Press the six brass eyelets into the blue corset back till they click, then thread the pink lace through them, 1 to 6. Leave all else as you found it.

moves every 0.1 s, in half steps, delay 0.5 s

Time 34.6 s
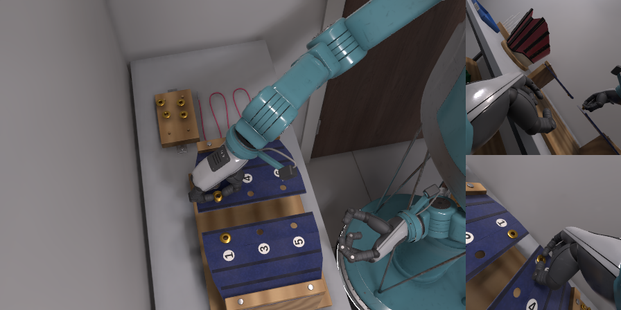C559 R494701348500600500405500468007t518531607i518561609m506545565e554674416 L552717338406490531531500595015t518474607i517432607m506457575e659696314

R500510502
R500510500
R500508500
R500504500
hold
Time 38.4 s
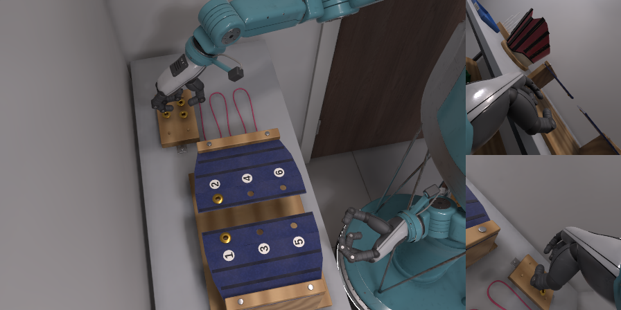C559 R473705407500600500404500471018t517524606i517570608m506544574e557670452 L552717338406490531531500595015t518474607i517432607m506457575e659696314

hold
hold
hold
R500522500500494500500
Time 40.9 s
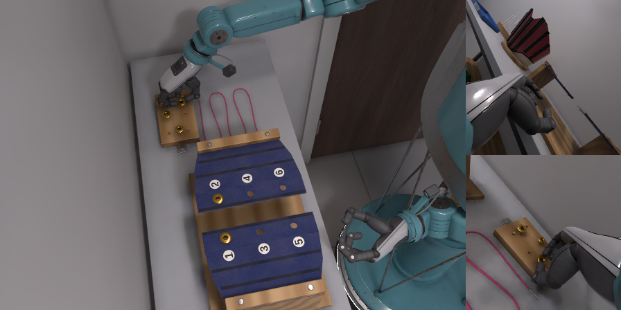C559 R469727425500600500407500464008t517529606i518561608m506544574e560672454 L552717338406490531531500595015t518474607i517432607m506457575e659696314

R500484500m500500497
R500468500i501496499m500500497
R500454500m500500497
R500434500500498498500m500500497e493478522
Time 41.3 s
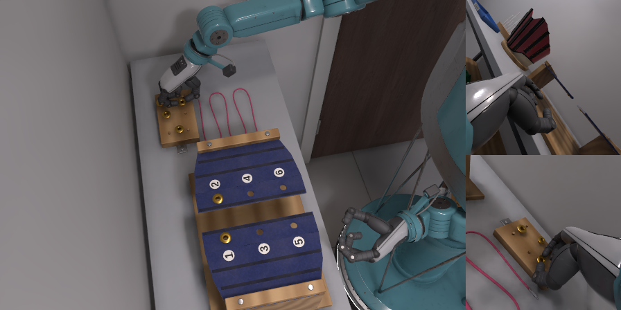C559 R469727425500600500407500464008t517529606i518560607m506544573e560672454 L552717338406490531531500595015t518474607i517432607m506457575e659696314

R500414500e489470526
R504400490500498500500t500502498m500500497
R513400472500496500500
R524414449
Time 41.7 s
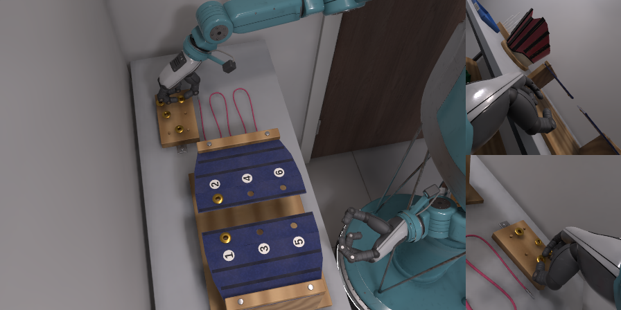C559 R469722425500600500407500464007t517531607i518560608m506544569e560671456 L552717338406490531531500595015t518474607i517432607m506457575e659696314

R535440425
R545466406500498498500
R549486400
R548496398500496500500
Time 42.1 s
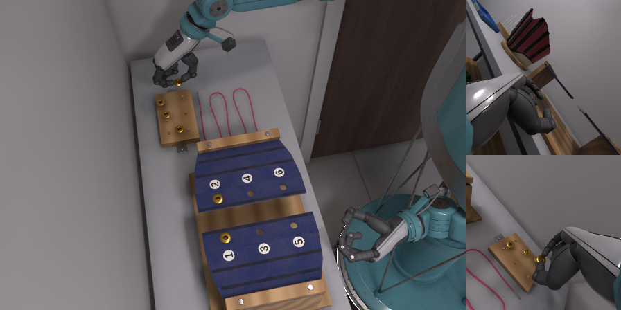C559 R470702422500600500407500462007t517531607i519560608m506544566e558666461 L552717338406489531531500595015t518474607i517432607m506457575e659696314

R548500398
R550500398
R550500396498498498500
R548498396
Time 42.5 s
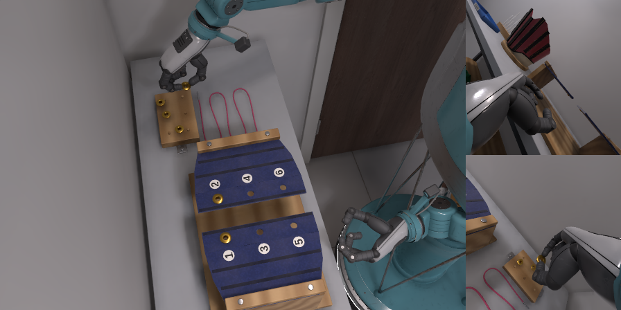C559 R479694404500600500408500461006t517531607i519560608m506544565e556667456 L552717338406490531531500595015t518474607i517432607m506457575e659696314

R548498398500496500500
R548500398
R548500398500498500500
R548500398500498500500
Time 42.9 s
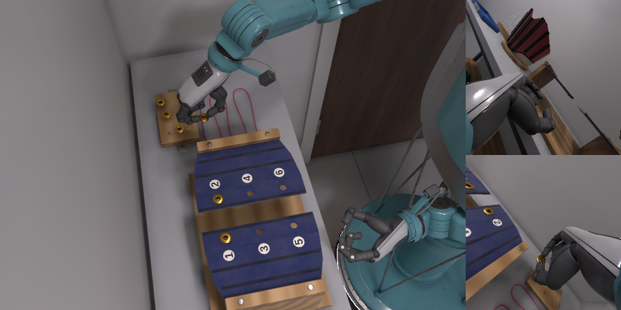C559 R488694386500600500408500460006t517531607i519560608m506544565e555670448 L552717338406490531531500595015t518474607i517432607m506457575e659696314

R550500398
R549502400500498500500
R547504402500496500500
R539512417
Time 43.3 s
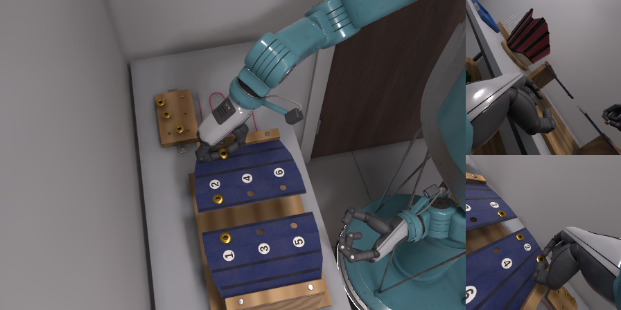C559 R499693362500600500409500458006t517531607i519560608m506544565e553674431 L552717338406490531531500595015t518474607i517432607m506457575e659696314

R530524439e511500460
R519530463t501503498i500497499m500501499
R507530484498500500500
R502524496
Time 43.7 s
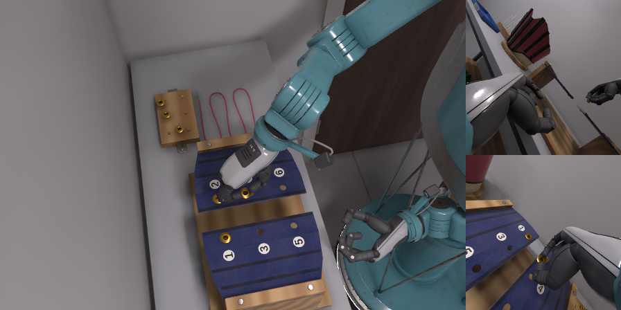C559 R509694341500600501410500457006t517531607i519560608m506544565e554674414 L552717338406490531531500595015t518474607i517432607m506457575e659696314

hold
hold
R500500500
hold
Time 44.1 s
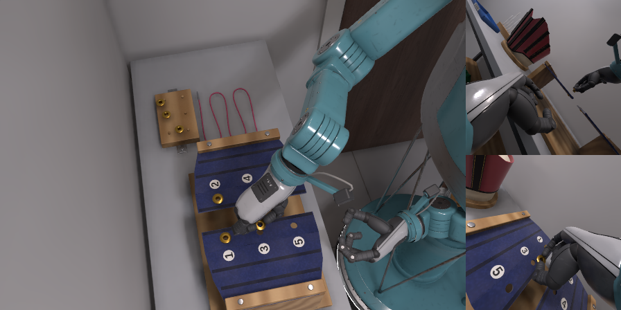C559 R513698332500600501410500456007t518531607i518560608m506544565e556675408 L552717338406490531531500595015t518474607i517432607m506457575e659696314

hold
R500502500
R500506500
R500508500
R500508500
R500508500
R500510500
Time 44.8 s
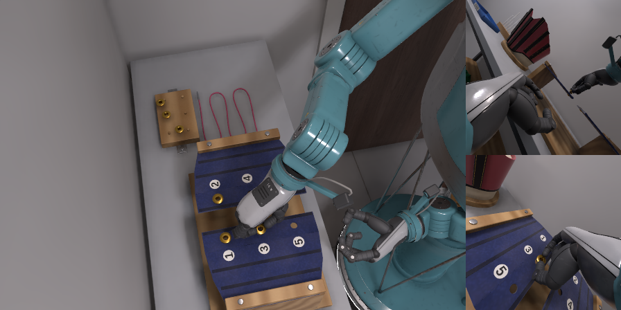C559 R514701332500600500410500456007t518531607i518561608m506545564e557676409 L552717338406490531531500595015t518474607i517432607m506457575e659696314

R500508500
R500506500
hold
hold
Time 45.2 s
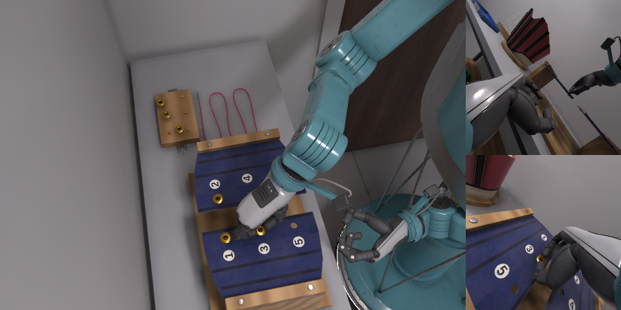C559 R514702332500600500410500456007t518531607i518561608m506545564e558676409 L552717338406490531531500595015t518474607i517432607m506457575e659696314

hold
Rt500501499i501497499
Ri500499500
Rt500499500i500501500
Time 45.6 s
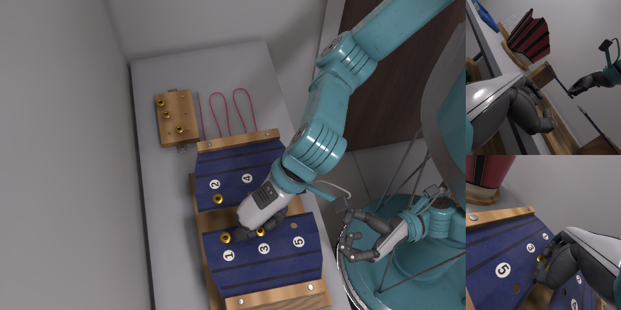C559 R514704332500600500410500456007t518531607i518561609m506545564e558677409 L552717338406490531531500595015t518474607i517432607m506457575e659696314

Rt500498500
Rt500497500i500502500
Rt500497500i500503500
Rt499494501i499507500m500500502
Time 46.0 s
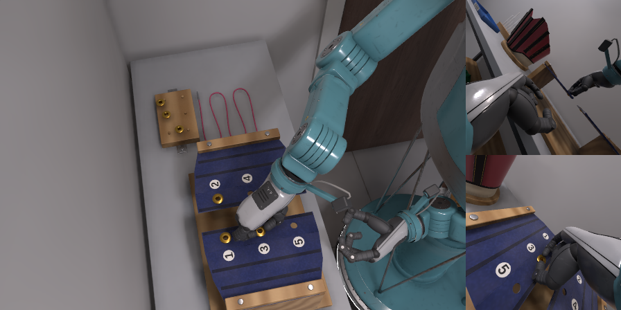C559 R514704332500600500410500456007t518531607i518561609m506545564e558677409 L552717338406490531531500595015t518474607i517432607m506457575e659696314

Rt499496500i499507499m500499505
Ri499504499m500499507
Rm500500506
R500498500m500500505
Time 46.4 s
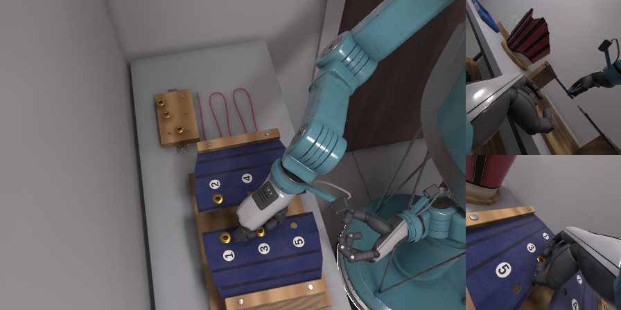C559 R514704332500600500410500456011t518528607i518563609m506545564e558677409 L552717338406490531531500595015t518474607i517432607m506457575e659696314

R500482500
R496464504
R485454521500502500500
R470454543
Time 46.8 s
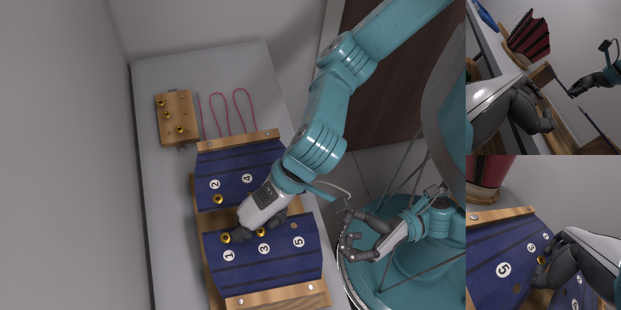C559 R514704332500600500410500456017t517524607i517569608m506544571e558677409 L552717338406490531531500595015t518474607i517432607m506457575e659696314

R452470566500504500500
R439490580500506500500
R433500588502506500500
R433500590500506500500e484488565
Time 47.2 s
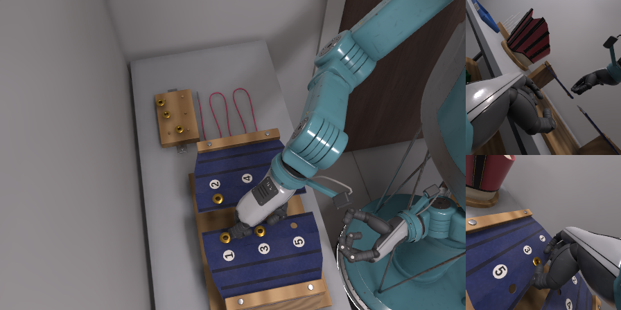C559 R513699332500600500410500456017t517524607i517569608m506544574e557676409 L552717338406490531531500595015t518474607i517432607m506457575e659696314

R435500590500506500500
R435500590500506500500
R435502590500506500500
R437506590500506500500
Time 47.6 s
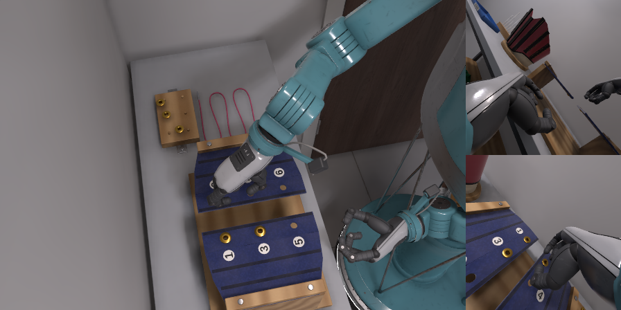C559 R501694349500600500409500460017t517524607i517569608m506544574e553673420 L552717338406490531531500595015t518474607i517432607m506457575e659696314

R439516592500506500500
R443524592500506500500
R451536592500506502500
R459548589500506502500
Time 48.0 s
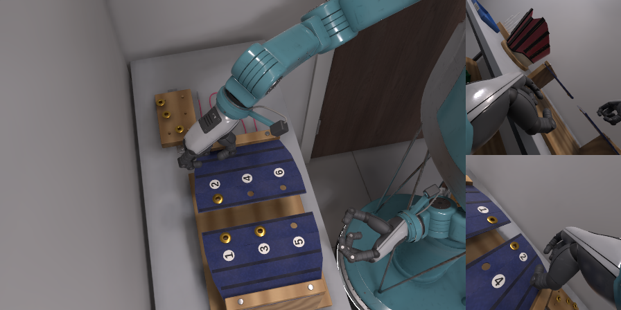C559 R489694365500600500407500463017t517524607i517569608m506544574e551671429 L552717338406490531531500595015t518474607i517432607m506457575e659696314

R469558583500506500500
R475560575500506500500
R484556559502504500500
R489542542502504502500
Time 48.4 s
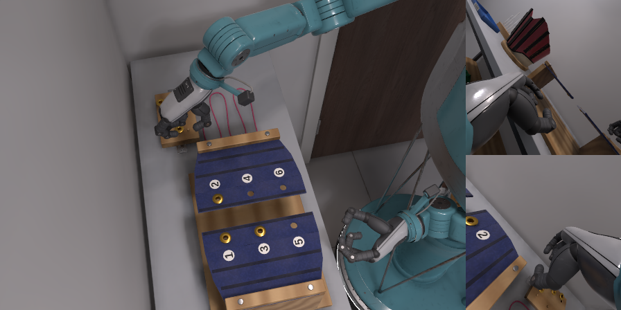C559 R477698384501600500406500467017t517524607i517569608m506544574e551669439 L552717338406490531531500595015t518474607i517432607m506457575e659696314

R495524522
hold
R500502502500500500500
hold
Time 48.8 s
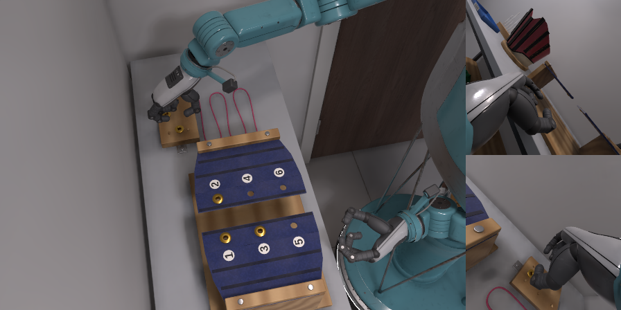C559 R470711402501600500404501471017t517524607i517569608m506544574e555671447 L552717338406490531531500595015t518474607i517432607m506457575e659696314

hold
R500522498
R500542498
R500550498
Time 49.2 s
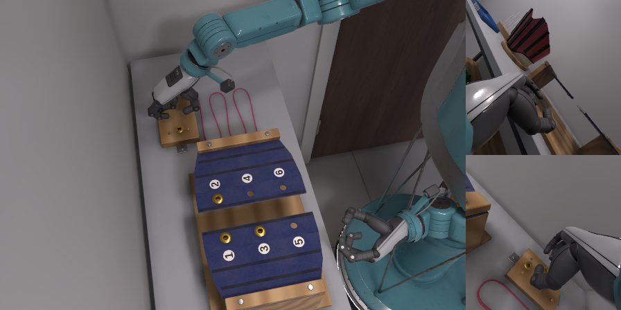C559 R470714405500600500404500472017t517524607i517569608m506544574e556671448 L552717338406490531531500595015t518474607i517432607m506457575e659696314

R500542498
R500534500
R500526500
R500520500
R500516500
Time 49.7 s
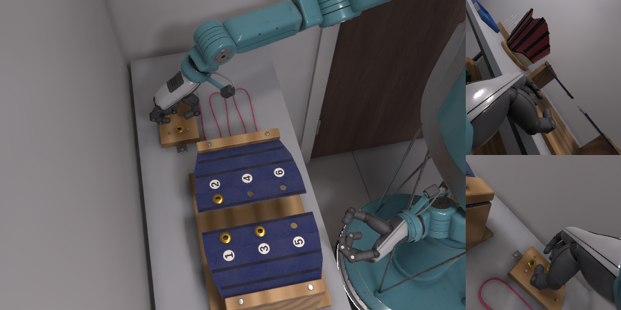C559 R470721405500600500404500472017t517524607i517569608m506544574e556673447 L552717338406490531531500595015t518474607i517432607m506457575e659696314

R500508500
hold
hold
R500500500t500503500i500497500
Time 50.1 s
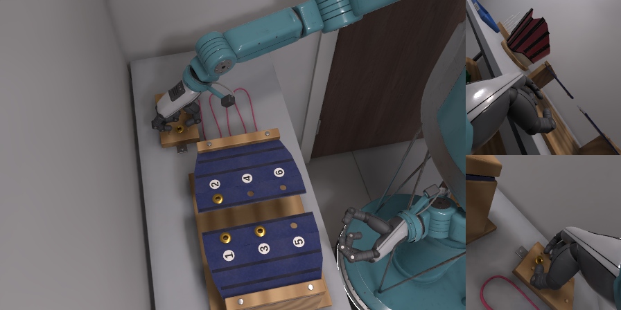C559 R470726405500600500404500472017t517524607i517569608m506544574e557674445 L552717338406490531531500595015t518474607i517432607m506457575e659696314

Rt500505500i500495500
Ri500495500
Rt500503500i501495500
Ri501495500
Rt500502500i501495500
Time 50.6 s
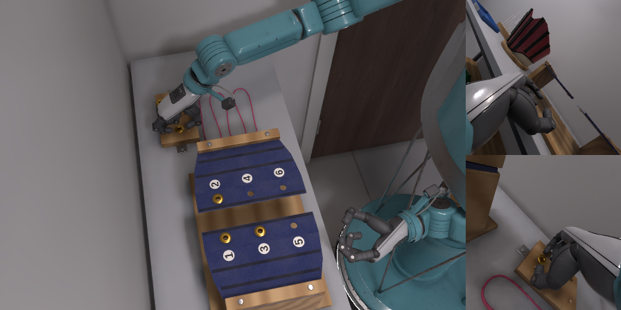C559 R470728405500600500404500472016t517525607i517569608m506544574e557674445 L552717338406490531531500595015t518474607i517432607m506457575e659696314

Rt500502500i500497500
Rt500500499i500499499
Rt500502498i500497498m500500497
hold
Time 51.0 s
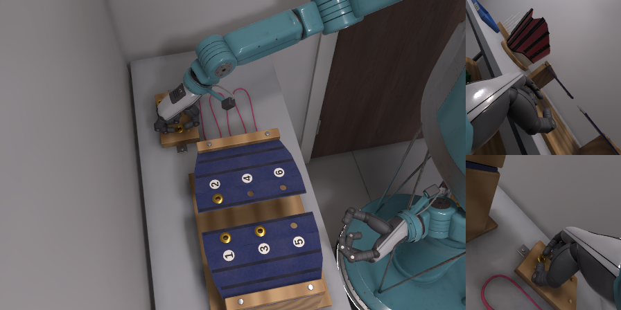C559 R470728405500600500404500472009t517530607i518563608m506544574e557674445 L552717338406490531531500595015t518474607i517432607m506457575e659696314

R500498500t501503499i501496499m500500497
R500490500m500500497
R500476500m500500497
R500460500m500500497
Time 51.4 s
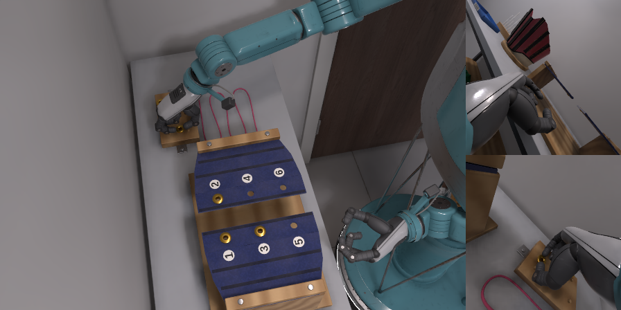C559 R470727405500600500404500472008t517530606i518561608m506544573e557674445 L552717338406490531531500595015t518474607i517432607m506457575e659696314

R500446500
R500424500500498500500i500496498m500500497
R502406496e483470521
R511398484
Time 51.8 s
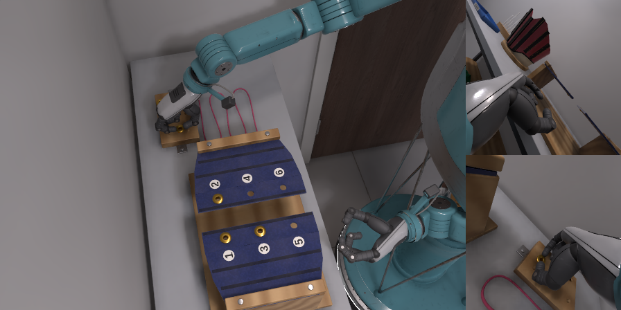C559 R470725405500600500404500472006t518531607i519560608m506544569e557674446 L552717338406490531531500595015t518474607i517432607m506457575e659696314

R525404467500498498500
R542426444
R555452426500498500500
R565478414
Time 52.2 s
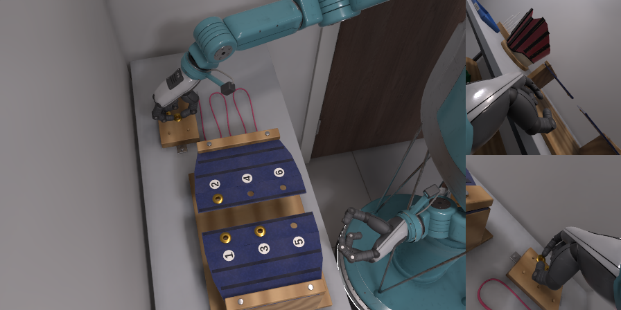C559 R470710405499600500404500471006t518531607i518560608m507544566e555670449 L552717338406490531531500595015t518474607i517432607m506457575e659696314

R567492410500498498500
R567498408500496498500
R567500408
R569500410
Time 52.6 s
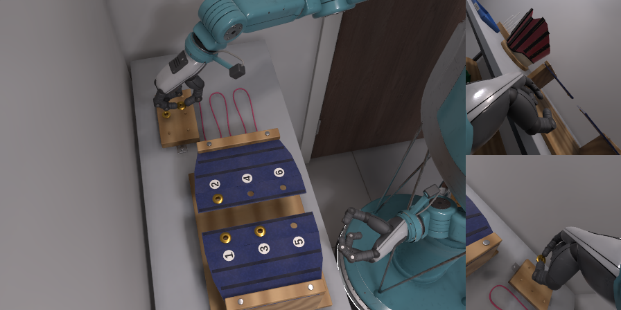C559 R478695394500600500405500470006t518531607i518560608m507544565e553668448 L552717338406489531531500595015t518474607i517432607m506457575e659696314

R569500410
R565504414500498498500
R559508420
R548518436500498500500e509510462
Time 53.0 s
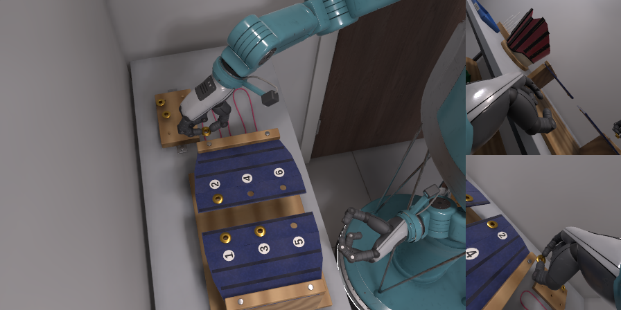C559 R490693378500600500405500469006t518531607i518560608m507544565e553671441 L552717338406490531531500595015t518474607i517432607m506457575e659696314

R535528457
R517532477
R506528492
R500516498t499503498m500501499
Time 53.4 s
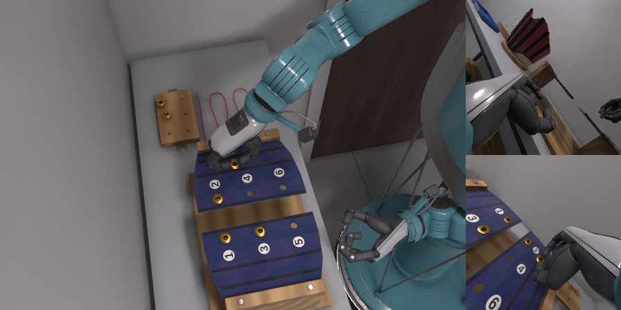C559 R505694357501600500405501468006t518531607i518560608m507544565e555676426 L552717338406490531531500595015t518474607i517432607m506457575e659696314

R500506500
hold
hold
hold
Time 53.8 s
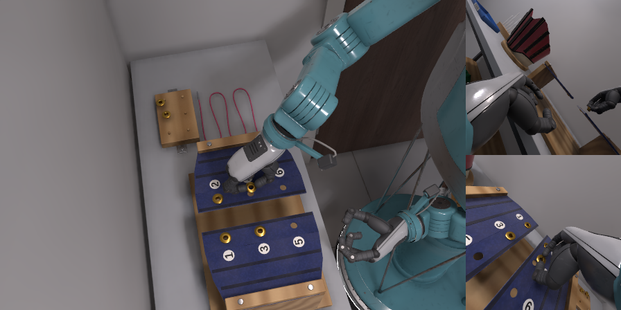C559 R510700351500600500405500467006t518531607i518560608m507544565e557678423 L552717338406490531531500595015t518474607i517432607m506457575e659696314

R500502500
R500506500
R500508500
R500508500
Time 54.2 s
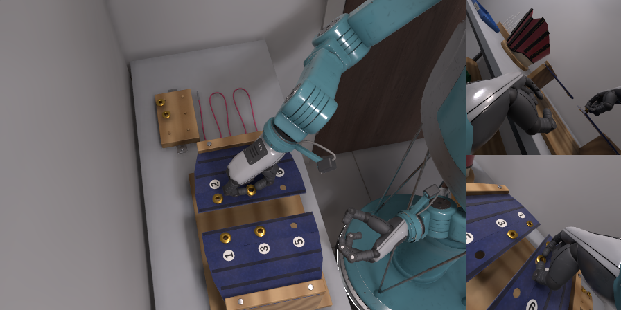C559 R510701351500600500406500467007t517531607i518560608m506545564e558678423 L552717338406490531531500595015t518474607i517432607m506457575e659696314

R500510500
R500510502
R500508502
R500506500
hold
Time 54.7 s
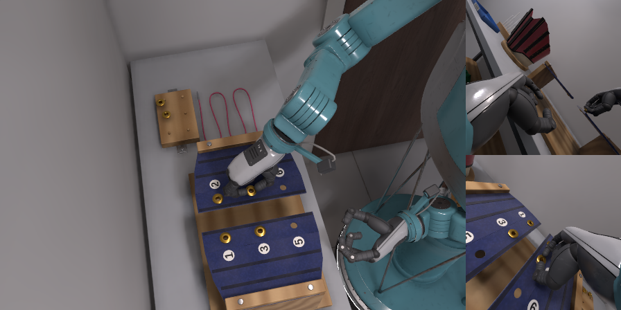C559 R510702351500600500406500467007t517531607i518560608m506545564e558679424 L552717338406490531531500595015t518474607i517432607m506457575e659696314

hold
hold
hold
Rt500501499i500498499
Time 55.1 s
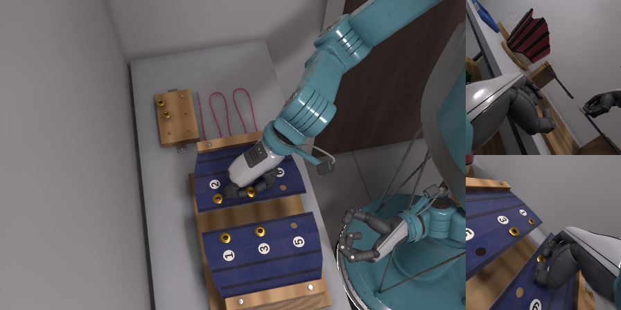C559 R510704351500600500406500467007t517531607i518561608m506545564e559679424 L552717338406490531531500595015t518474607i517432607m506457575e659696314

Rt500499500i500499500
Ri500501500
Rt500498500i500502500
Rt500497501i500503500
Rt500497500i500503500
Rt499494501i499507500m500499504
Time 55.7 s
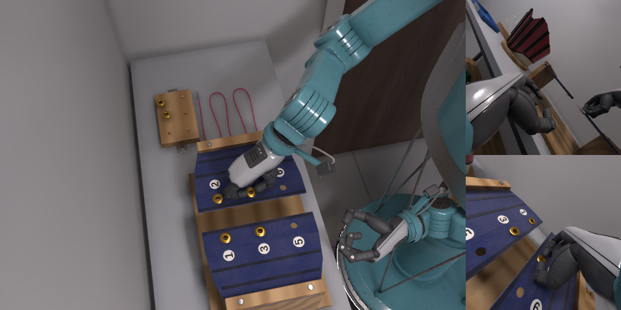C559 R510704351500600500406500467007t517531607i518561608m506545564e559679424 L552717338406490531531500595015t518474607i517432607m506457575e659696314

Rt500496500m500500506
Rt500498499m500500506
Ri500501499m500500506
R500490500
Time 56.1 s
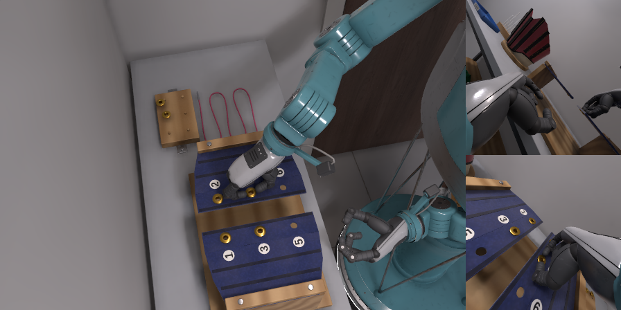C559 R510704351500600500406500467011t517529607i518564608m506545564e559679424 L552717338406490531531500595015t518474607i517432607m506457575e659696314

R500474500
R490460506m500500501
R475452519
R451460536
